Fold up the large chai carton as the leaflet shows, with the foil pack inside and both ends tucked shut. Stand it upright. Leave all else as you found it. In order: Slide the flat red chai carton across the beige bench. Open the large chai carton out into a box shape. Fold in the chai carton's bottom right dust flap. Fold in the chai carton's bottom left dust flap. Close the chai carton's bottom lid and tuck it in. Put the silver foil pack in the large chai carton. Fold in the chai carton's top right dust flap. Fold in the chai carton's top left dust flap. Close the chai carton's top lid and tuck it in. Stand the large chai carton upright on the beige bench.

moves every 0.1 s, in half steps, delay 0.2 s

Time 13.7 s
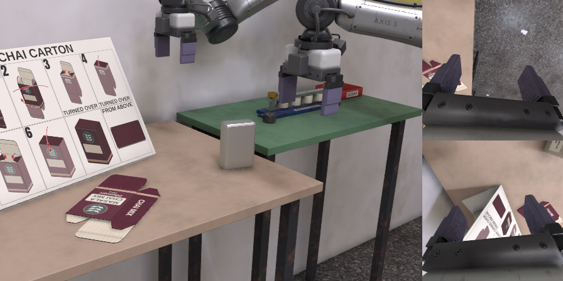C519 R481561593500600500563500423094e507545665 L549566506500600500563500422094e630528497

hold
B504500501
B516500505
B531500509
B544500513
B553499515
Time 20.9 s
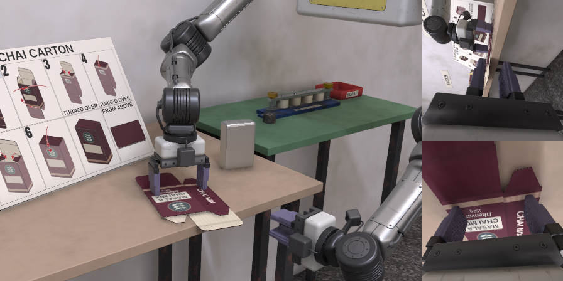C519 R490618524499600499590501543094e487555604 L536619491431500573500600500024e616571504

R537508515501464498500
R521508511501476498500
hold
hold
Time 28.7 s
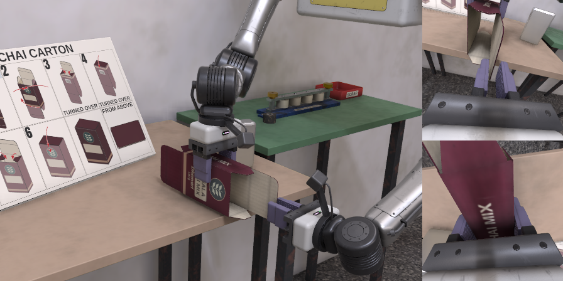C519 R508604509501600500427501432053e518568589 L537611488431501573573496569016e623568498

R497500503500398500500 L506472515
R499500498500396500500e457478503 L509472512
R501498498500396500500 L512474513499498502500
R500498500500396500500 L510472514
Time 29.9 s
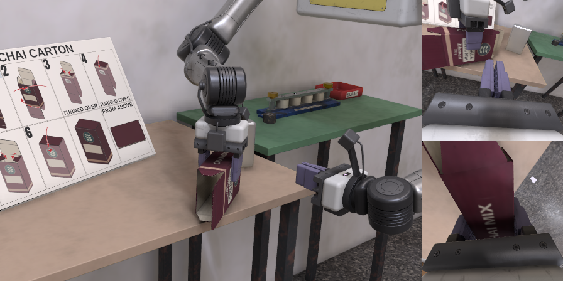C519 R509604509500600500599500483053e498555589 L546594494430500571571499570003e647565496

R500500500500396500500 L472492520
R498498501500398500500 L456498522
R498498501500398500500 L454500520
R500502500500414500500 L461500518498500501500
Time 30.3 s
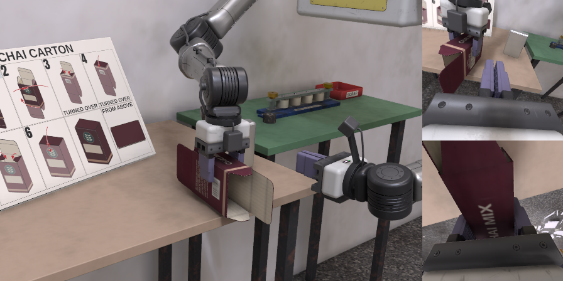C519 R510604509500600500581500558053e493550588 L545590497430500571571499570003e648565496

R502508499499442498500 L471500514e479502497
R500508500500468500500 L484500508e487498497
R500504500500488500500 L494500502
hold
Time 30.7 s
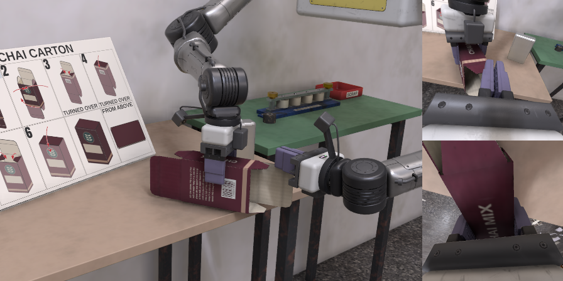C519 R509605509500600500532500595053e491547587 L536589501430500572572500570003e642567496

hold
hold
hold
L500500500
R499498498 L498500499
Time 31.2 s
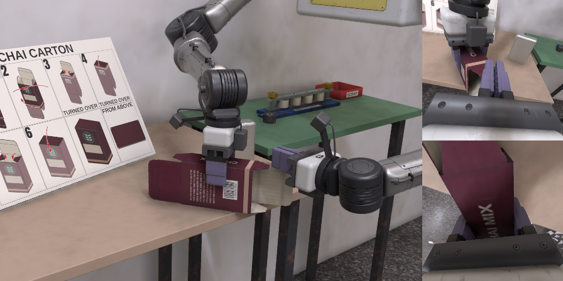C519 R509605509500600500527500596053e491546587 L535589502430500571571500570003e641567496

hold
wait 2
L498500501
L486502504
L475504509499502498500
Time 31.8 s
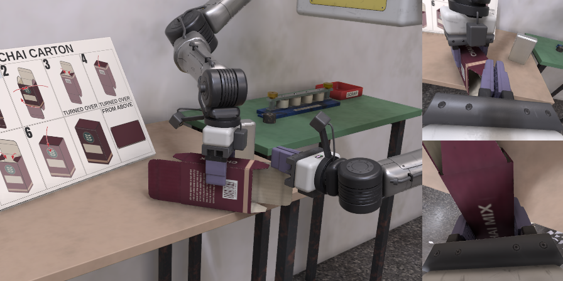C519 R509605508500600500527500596053e491546587 L535589501430500571571500570003e641567496

L479516507
L488528503
L493540504
L489548505
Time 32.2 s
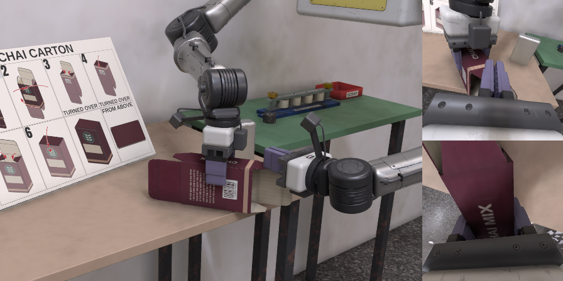C519 R509605508500600500527500596053e491546587 L531591502431501572572500569003e637568497

L486546504
L486538504
L479522506
L473508509
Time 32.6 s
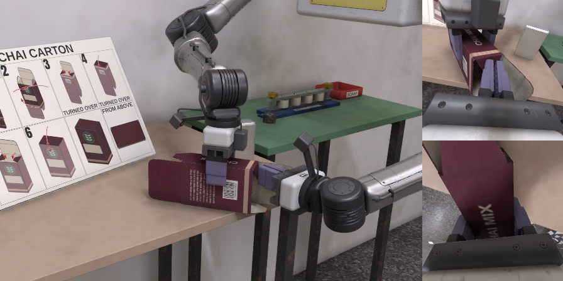C519 R509605509500600500527500596053e491546587 L529600503431501572572500569003e631570500

R500500500 L479502507
L494502502
L532518489
L563538481
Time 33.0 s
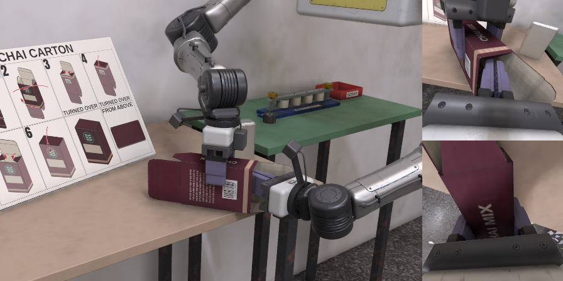C519 R509605508500600500527500596053e491546587 L524603505431501572572500569003e625571502

L563554481
L540562487
L512576497
L490580503
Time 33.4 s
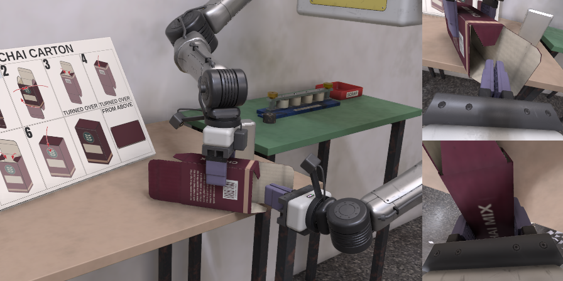C519 R510605508500600500527500596053e491546587 L535611501431501572572500569003e630572503

L477548508
L471510510
L481484505e502498493
L488470503e526498487
